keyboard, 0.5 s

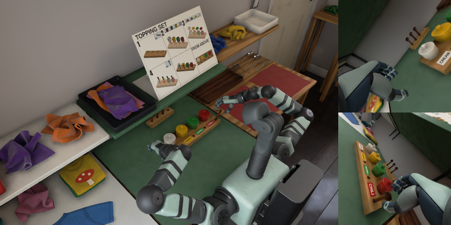R 280 1056 1137, -35 93 5, -92 -36 14, 38, tips 13 14 104, 18 64 105, 4 65 106, -11 65 102. L -61 1031 819, -15 97 20, 59 26 -77, 45, tips 13 -11 105, 18 -68 105, 3 -68 105, -10 -69 102. Base. Camera 1165, -1 69 73, 100 1 0

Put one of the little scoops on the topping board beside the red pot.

R> a11 f33 w1 q1 x2 thumb 0 -1 0 middle 0 -1 0 L> x1
